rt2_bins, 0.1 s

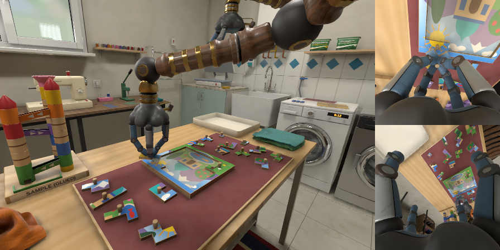R 599 -400 440, 0 0 -100, 0 100 0, 195, tips 0 -110 179, 109 0 179, 0 109 179, -109 0 179. L 695 25 94, 1 0 -100, -74 -67 -1, 7, tips 0 12 178, 13 0 179, 0 -15 178, -14 0 179. Camera 261 460 388, 51 -80 -30, -84 -54 3

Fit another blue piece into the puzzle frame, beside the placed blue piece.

0 128 128 128 128 128 128 0 128 128 128 128 128 128 128 128 128 128 128 128 122 118 128 128 128 94 255 128 128 128 128 128 128 128 128 128 128 128 128
